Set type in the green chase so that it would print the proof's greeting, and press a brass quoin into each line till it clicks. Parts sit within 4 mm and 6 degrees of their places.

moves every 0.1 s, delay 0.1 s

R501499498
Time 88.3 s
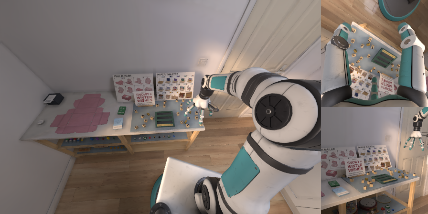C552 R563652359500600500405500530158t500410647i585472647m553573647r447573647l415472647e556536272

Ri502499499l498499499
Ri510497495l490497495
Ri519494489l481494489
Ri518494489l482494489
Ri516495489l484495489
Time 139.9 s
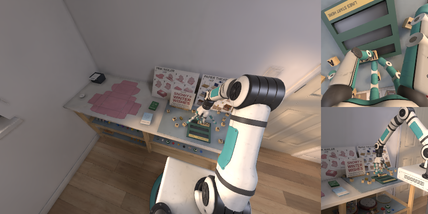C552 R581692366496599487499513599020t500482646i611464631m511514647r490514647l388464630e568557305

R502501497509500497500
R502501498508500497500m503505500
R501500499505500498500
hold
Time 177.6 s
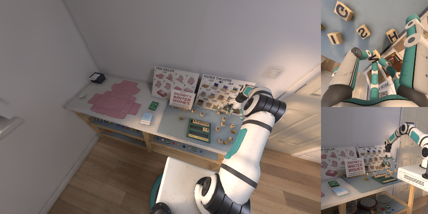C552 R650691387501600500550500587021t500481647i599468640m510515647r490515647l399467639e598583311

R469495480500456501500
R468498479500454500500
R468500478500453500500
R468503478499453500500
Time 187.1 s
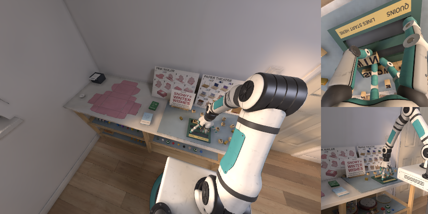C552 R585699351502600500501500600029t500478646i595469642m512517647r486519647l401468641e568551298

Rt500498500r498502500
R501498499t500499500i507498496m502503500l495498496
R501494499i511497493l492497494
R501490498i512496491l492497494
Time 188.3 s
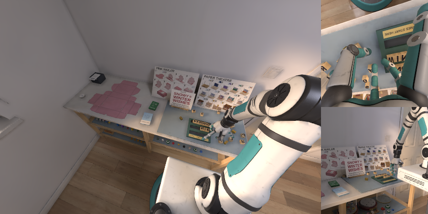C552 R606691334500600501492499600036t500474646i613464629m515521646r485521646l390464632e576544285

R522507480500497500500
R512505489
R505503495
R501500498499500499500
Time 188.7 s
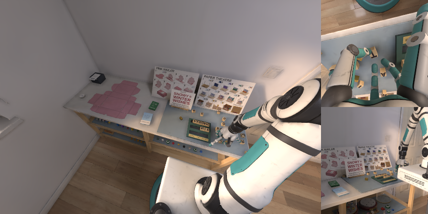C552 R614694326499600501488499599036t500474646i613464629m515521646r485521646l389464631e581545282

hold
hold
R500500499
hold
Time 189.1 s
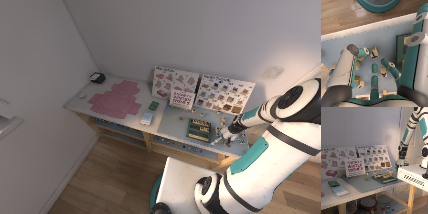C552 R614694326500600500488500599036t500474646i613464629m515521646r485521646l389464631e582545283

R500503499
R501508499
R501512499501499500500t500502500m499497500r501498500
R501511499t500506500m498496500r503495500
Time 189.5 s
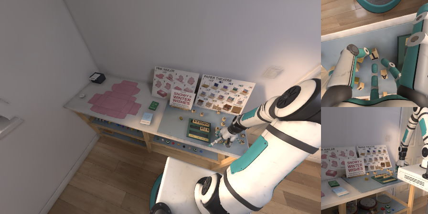C552 R614697326500600500488500599036t500474646i613464629m515521646r485521646l389464631e583546284

R500508498t500509500r505492500
R500503499500500500500t500504500m497496500r502496500
R500501499t500499500m497496500r499500500
Rm497496500r499500499
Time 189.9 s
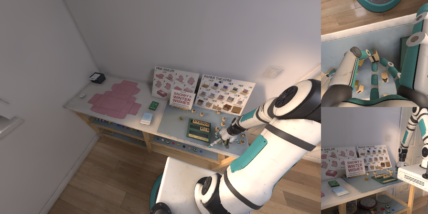C552 R614700326500600500487500599027t500479647i613464629m513517647r487518647l389464631e584548286

Rt500505498m499499499r503496498l499500499
Rt500509497i497501503m499499498r505494497l502501502
Rt500507498i494502505m499499498r504495498l504501504
R500497499t500504498i494502505l505501504
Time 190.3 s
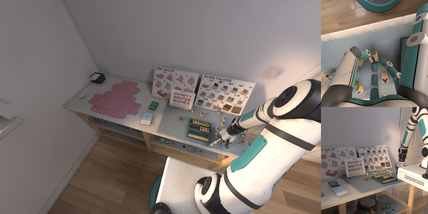C552 R614700326500600500487500599025t500480646i612464631m512516646r488518647l390464632e585548286

R500492499t500503499i495501504l504501503
R498485500i495501504l503501502
R496478502i494502504l503501502
R488477508499501500500t500504498i496501503l504502503
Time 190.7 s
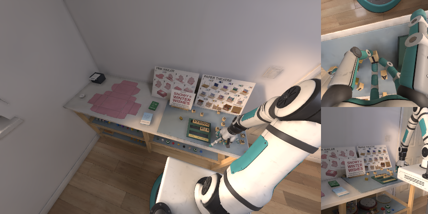C552 R614696326500600500487500599025t500480647i605466636m512515646r488518647l395466636e583547284

R478481517497503501500l505502503
R467488526496503501500i497501502
R460493530496503501500i498501501l504501502
R457497532496504502500t500505498i498501501m498499499r504494497l503501502
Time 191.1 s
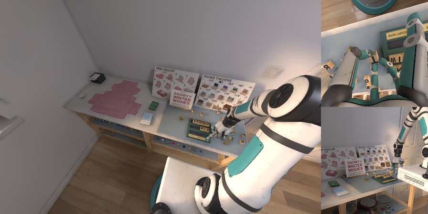C552 R603689335499600496490504599025t500480646i601467639m512515646r488518647l401468639e576544284

R456500533496505502500i497501501l503501502
R458503531496504502500i496501502
R462506528496503501500
R471507521497503501500
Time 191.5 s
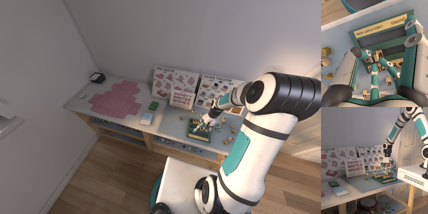C552 R585690348497599489497511599025t500480647i597468641m511515645r488518647l403469641e569547292

R482506512
R492504504500501501500
hold
hold
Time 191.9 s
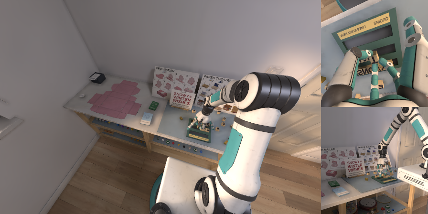C552 R578692353496599487499513599025t500480647i596469641m511515645r488518647l404469641e566551298

R501499499
Rm498500500r505494497l501500501
R501502499500499499500
R501506499499499497500
R500509499499499497500
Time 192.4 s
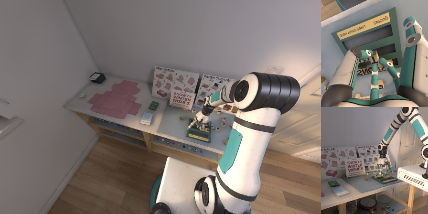C552 R578693353497599487499513599025t500481647i596469641m512516646r488519647l404469642e566551299

R501508499499499498500
R502506499
R502503499
R501502500
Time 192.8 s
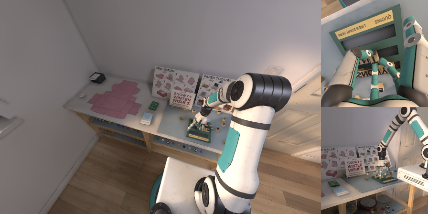C552 R578696353500599485498515599025t500481646i596469641m512516646r488519647l404469642e565553301

R501501501
R501501500504500499500
R501501497510500497500
R501502495512500496500t500502499m499500500r502497499
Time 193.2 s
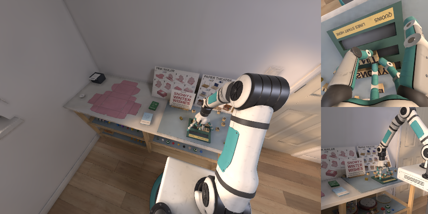C552 R578697354501599487498513599025t500480647i596469641m512516646r488519647l404469642e565553302

R503503495508500498500t500501500m500501500r500501500
R504503497t500499500
R503501498m501501500r499501500
R501500498t500499500m501501500
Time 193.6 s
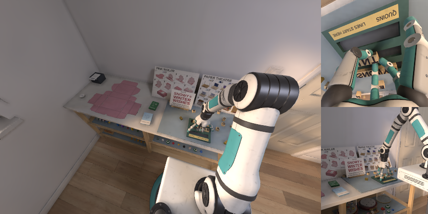C552 R579699353504600499498501600027t500480647i596469641m512516646r488520647l404469642e565551299

Rt500499500m501502500r499501500
Rt500496500m502504500r497503500
R501499499m502503500
Rt500496499i506498496r498501499l494498496
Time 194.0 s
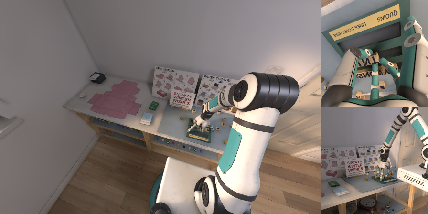C552 R579699352504600499498501600030t500478647i596469641m513518646r487521647l404469642e565551299

Ri510497493m501501500l488496492
R500497499t500499500i513496491m501501500l488496491
R500492499i511497492r500499500l489497492
R502487504500502500500i508498494
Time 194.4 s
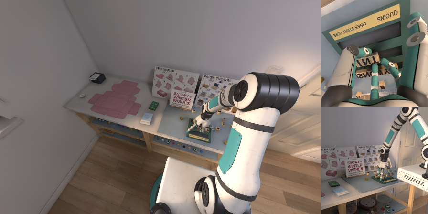C552 R579699352504600499498502600036t500474646i604466636m515520646r485522646l394465636e565551298

R506483512501506500500l494498495
R512484524501512501500i503499498l496499497
R517488535501518501500l496499496
R521494544501521501500
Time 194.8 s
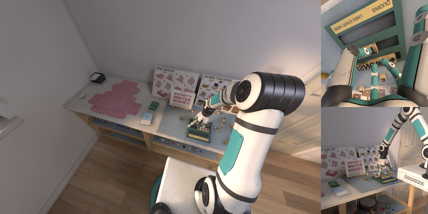C552 R582692358504600499507501600036t500474647i612464630m515521646r485521647l389464631e566550297

R523498548501523501500
R522501546501522502500l496499496
R520504541502520502500l498499498
R516506532502516501500
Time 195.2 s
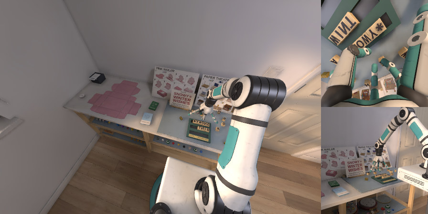C552 R591692378501600499539501592036t500474647i613464629m515521646r485521647l390465632e570559306

R510506519501510500500l497498497
R505504508l497499497
R502501502501501500500
Rl499500499
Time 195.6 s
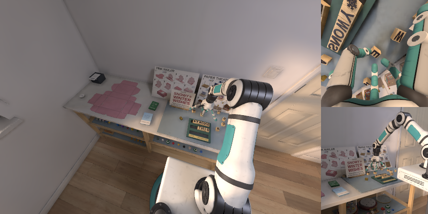C552 R595694388500600500554500584036t500474647i613464629m515521646r485521647l388463630e573567312

hold
hold
R500505499500501500500
R500511498t500502500m499499500r501498500
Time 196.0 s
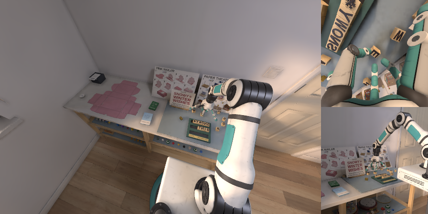C552 R595694388500600500554500584036t500474647i613464629m515521646r485521647l387463629e573567312

R501513498t500505500m497496500r503496500
R501510499t500505500r503496500
R501505499t500505500r503495500
R500502499m497496500r503495500
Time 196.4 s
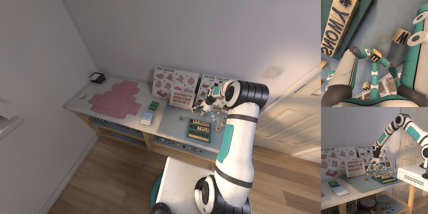C552 R595700388500600500555500584028t500478647i613464629m513518647r487518647l387463629e574569314

Rt500502499m499498499r501499499
Rt500505497i498500502m497496497r502497497l503501503
Rt500507496i494502505m497495496r502497497l506502505
Rt500505497m497495497r502498498
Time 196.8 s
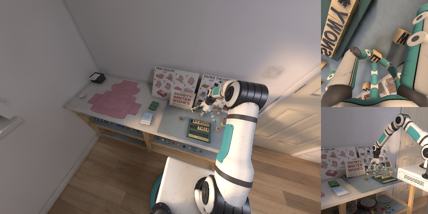C552 R595700388500600500555500584025t500480646i612464630m513518646r489515646l388464630e574570314

R501498499t500504498i494502505m497495498r501499500l506502505
R501493499t500503499i494502505r501500500l506502505
R500488499i494502505l506502505
R499481498500497500500i496501503r501500500
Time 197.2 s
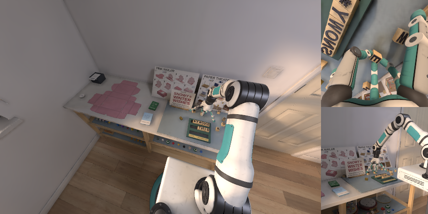C552 R595699388500600500555500584025t500480646i605466636m513518646r489515646l395466636e574569314

R498477496500491500500i499500500m498495498l501500501
R495480491501480500500i502499499r501501500l499500499
R492487487501469499500i500500499l498499498
R490492484501461499500i498501501m497495498l497499498
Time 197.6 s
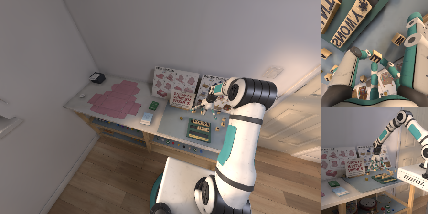C552 R594691386500600501536499593025t500480646i603467638m513518647r489515646l398467638e572564310

R489495482502456499500t500504498i498501501r501500500
R489497481502454498500t500505498i497501502r501499499l496499497
R489497481501453498500i496501502m496494497
R488497481501453498500i496501503l499500499
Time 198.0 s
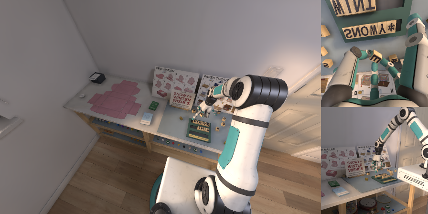C552 R589689379501600504471496596025t500480646i600468639m513518647r489515646l397467638e569557305

R488497482501454497500i497501502r501499500l499500499
R488498481501454497500
R489499481501453497500
R489500481501453496500
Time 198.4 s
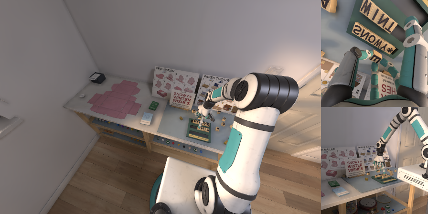C552 R584688371502600507417498555025t500480646i597469641m513518647r489515646l400468640e567552300

R489501482501454496500
R488501482500454495500
R488501481500453495500
R488501481500453495500
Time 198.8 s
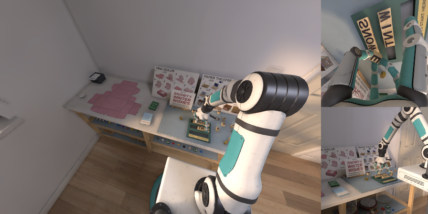C552 R578689364503600509401504489025t500480646i596469641m513518647r489515646l400468640e564548295

R490501482501454495500
R490503483501458495500
R491504485500463495500
R494505489500474496500
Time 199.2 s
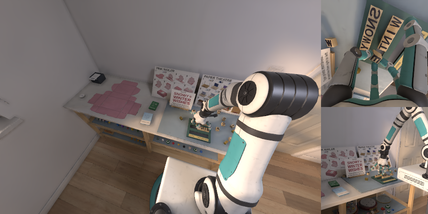C552 R574690357504599512428511431025t500480646i596469641m513518647r489515646l400468640e562545291

R497505494500486498500
R500502497500494500500
R501500499
hold
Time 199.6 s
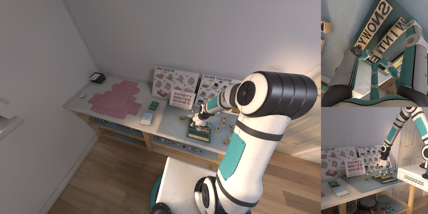C552 R572692355504599513444513418025t500480646i596469641m513518647r489515646l400468640e561545291

hold
R500504499499502498500
R500509500499503497500
R500510500
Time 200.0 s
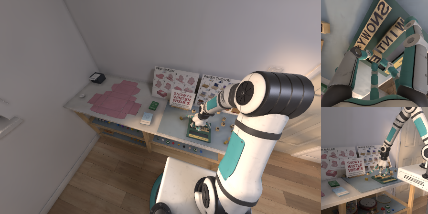C552 R572694355506599512442513419025t500480646i596469641m513518647r489515646l400468640e561545292

R501507499
R501504498
R501502498500500499500
R500501497
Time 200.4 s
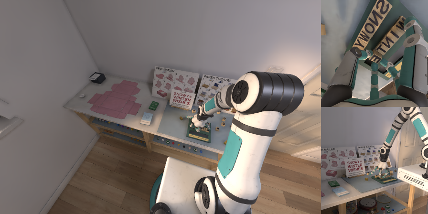C552 R573697355507599512442513420025t500480646i596469641m513518647r489515646l400468640e561547295

R500500497498500499500
R501501499492500500500
R501502502487500501500t500503499i499500500m497495497r501500500l497499498
R503504502489500500500t500501499m499498499l499500499
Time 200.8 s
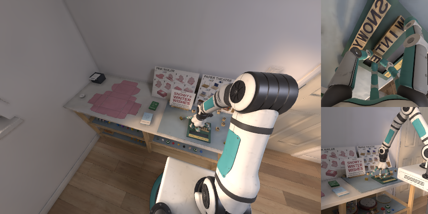C552 R573697355508600504442508419025t500480646i596469641m513518647r489515646l400468640e561549297

R504504500495500499500t500500499i501500500m500501500r500501500l499500500
Rt500499500i501500500m501501500
R502499499r499501500l501500501
R502499499t500499500m501501500r499501500l501500501
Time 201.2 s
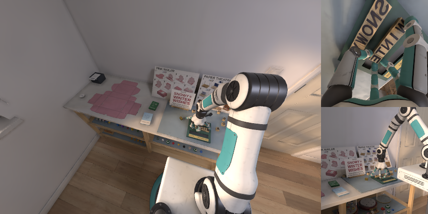C552 R574699355508600497442502419027t500479646i597469641m514520647r489516646l400468640e561552300

Rt500497500m502502500r498503500
Rt500496500m502503500r497503500
Ri504499497m501502500r497504500l496499497
Rt500498500i510497493m500501500l494498496
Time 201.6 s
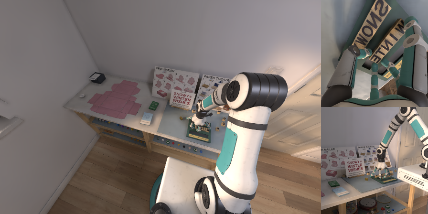C552 R574699355508600497442502419033t500476647i597469641m515521647r487518646l401468641e561552300

R500494499500501500500t500499500i512496491m500499500l489496491
R502489499500502500500i511496492l491497493
R509484496501509500500i508497494
R518483492502519500500l495498495
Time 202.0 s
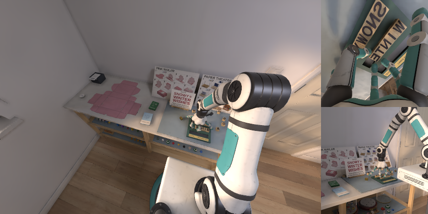C552 R574696355508600496440502420036t500474647i609465632m515521647r485520646l392465634e561551299

R529486488503531500500i502499498l496498496
R539491484503540500500
R545494483503545500500i502499498
R546495482503546500500l497499497
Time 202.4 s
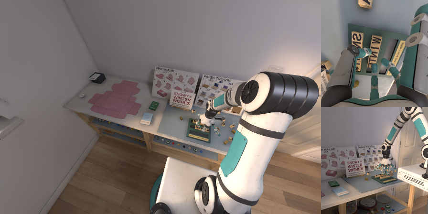C552 R588691350506600497409505459036t500474647i611464631m515521647r485521646l390464631e566547293

R546495481503546500500
R546495481503547500500i501500499
R546496482503547500500
R546498482502547500500
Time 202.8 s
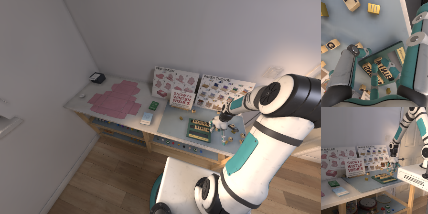C552 R607689342504600498404504528036t500474647i612463630m515521647r485521646l389464631e575546288

R547500482502547500500
R546502482502547500500
R546503482502547500500
R546503482501547500500
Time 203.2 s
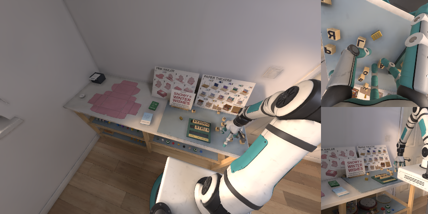C552 R627690335502600499445502583036t500474647i611464631m515521647r485521646l389464631e584548285

R546503482501547500500
R545503483501546500500
R541504484501542500500
R536506485501537501500
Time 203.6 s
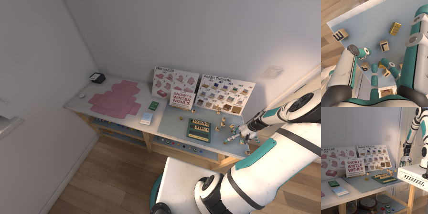C552 R647692328501600500511500599036t500474647i611464631m515521647r485521646l389464631e595552283

R525506490500526500500
R514505494500515500500
hold
R500500499
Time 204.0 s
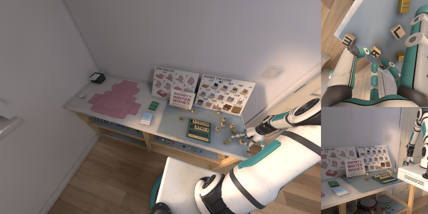C552 R656694324499600500543500590036t500474647i611464631m515521647r485521646l389464631e601556282

R499499499500500499500
hold
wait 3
R499499500
hold
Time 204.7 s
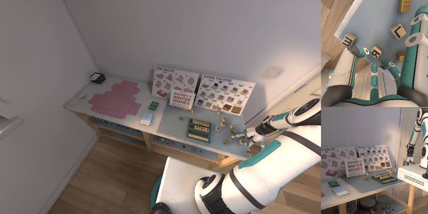C552 R656694324500600500543500590036t500474647i611464631m515521647r485521646l389464631e602556282

R499499500
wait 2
R499505500
R500511500t500502500m498498500r500499501
R500513500t500505500m497496500r502497501
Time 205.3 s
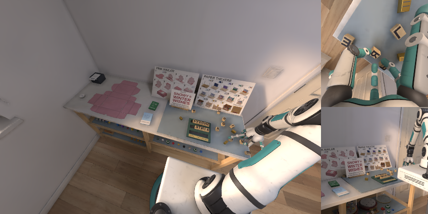C552 R656696325500600500543500590036t500474647i611464631m515521647r485521646l389464631e602557283

R499510499t500505500m497495500r503496500
R499506499t500505500m496495500r504495500
Rm498497500r504495500
Rt500503499m498497498r501498499
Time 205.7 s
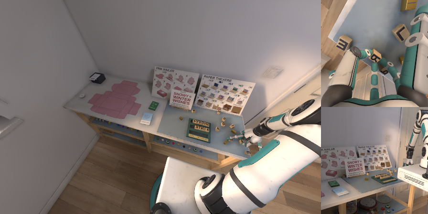C552 R656700325500600500543500590027t500479647i611464631m513518648r488517647l389464631e604559284

Rt500506497i499500501m497494496r502497497l501501501
Rt500505497i496501503m497495496r502498497l503501503
Ri495502504m497495497l504502504
Ri495502504r501500500l504501503
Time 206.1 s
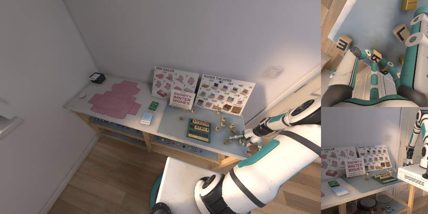C552 R656700325500600500543500590025t500480647i609464633m513518647r488515646l392465633e604559284

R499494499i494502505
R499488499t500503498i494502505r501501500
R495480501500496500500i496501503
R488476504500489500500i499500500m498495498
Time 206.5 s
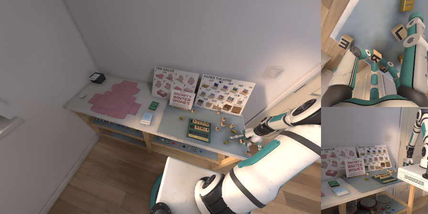C552 R656697324500600500543500590026t500479646i602467638m513518647r488516646l398467639e603558283

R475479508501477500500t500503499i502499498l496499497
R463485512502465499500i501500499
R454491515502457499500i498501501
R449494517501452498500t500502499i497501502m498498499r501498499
